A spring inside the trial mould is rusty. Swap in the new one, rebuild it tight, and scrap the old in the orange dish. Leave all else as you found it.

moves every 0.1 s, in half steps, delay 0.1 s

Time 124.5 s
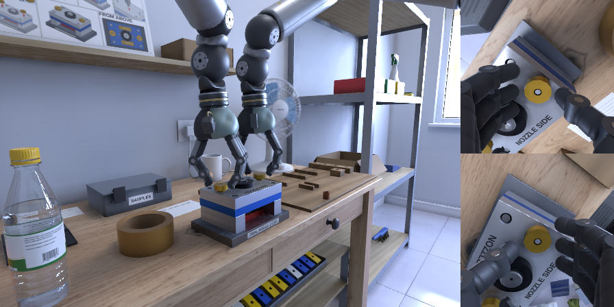C509 R514532405506600499600494495036t500473644i523526647m500526647r477526646e571418423 L491534383506600499400506507035t500527645i523474647m500474647r477474646e469434317

R503504500500388500500t500506500i500493500m500493500r500494500e494504495 L501506498500388500500t500494500i500508500m500507500r500507500e493518489
R503508500500398500500t500509500i500490500m500490500r500490500e494510501 L502508497500398500500t500491500m500510500r500510500e498502496
R506510499500416500500t500506500i500495500m500495500r500496500e496510502 L503510500500416500500t500496501i500506500m500505500r500505500e498504499
R504508498500458500500i500495500m500500499r500495500e498512503 L501508498t500496500i500506499m500500499r500505500
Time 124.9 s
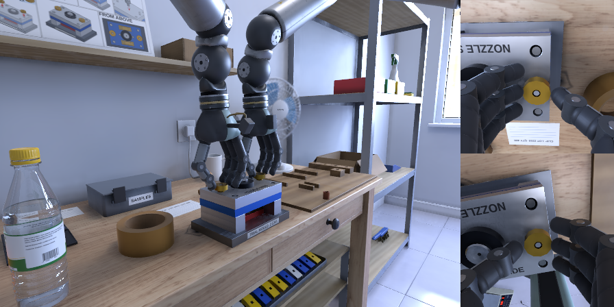C509 R514534405505600503571494570026t500477644i523520647m500521647r477521646e570418422 L491535383504600504428506431025t500522645i523480647m500479647r477480647e468437314

R498506496500518500500t500504499i500498499m500496499r500499500e495518504 L498506496500516500500t500496499i500503499m500504499r500501500
R498506496500566500500t500513495i500493498m500490497r500494498 L495502496500566500500t500486494i500507497m500510497r500506498
R498502499500596500500t500521491i500489496m500483495r500490496 L497500500500596500500t500478490i500510496m500517495r500510496
R499500502500610500500t500522490i500489496m500481494r500489496 L502498501500610500500t500478490i500510496m500520494r500511496e511480521
